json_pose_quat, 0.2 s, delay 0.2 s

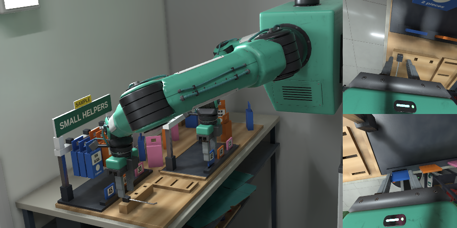R 387 19 80, 0 0 -100, 0 -100 0, 49. L 517 369 83, 1 0 -100, 0 -100 0, 38. Base. Camera -272 1444 724, 47 -83 -29, -88 -47 -8
{"right": {"position": [0.387, 0.019, 0.080], "rotation": [0.001, 1.000, 0.000, 0.000], "gripper": 0.049}, "left": {"position": [0.517, 0.369, 0.083], "rotation": [0.002, -1.000, -0.001, -0.003], "gripper": 0.038}, "base": [0.000, 0.000, 0.000]}

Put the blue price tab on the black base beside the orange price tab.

{"right": {"position": [0.389, 0.020, 0.063], "gripper": 0.046}, "left": {"position": [0.517, 0.370, 0.060], "rotation": [-0.002, -1.000, -0.005, -0.004]}}
